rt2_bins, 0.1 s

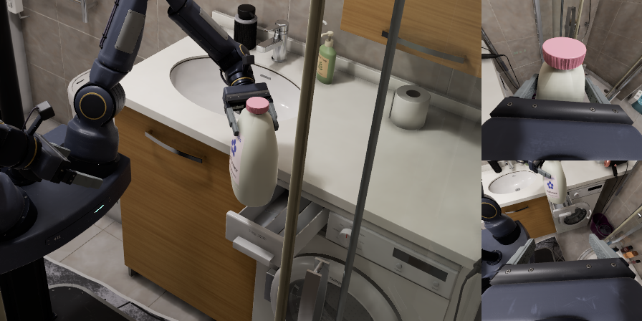R 363 -146 351, 17 75 -64, 97 -23 0, 109. L 443 350 218, 74 -59 -33, -63 -78 -2, 90. Camera 1236 -885 1219, -45 66 -60, 81 59 5

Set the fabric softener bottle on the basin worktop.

0 128 128 128 128 128 128 3 128 141 128 128 128 130 68
